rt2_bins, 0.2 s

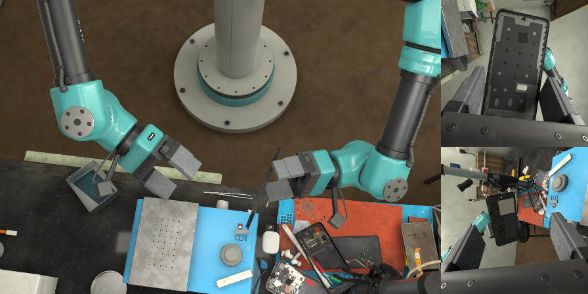R 752 -134 1035, 54 76 -35, 18 -51 -84, 90. L 742 49 981, 23 -96 18, -26 11 96, 74. Camera 969 -54 1838, -33 -1 -94, 0 100 0

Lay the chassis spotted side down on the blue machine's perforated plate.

0 132 146 130 147 128 116 11 128 112 134 113 147 138 81
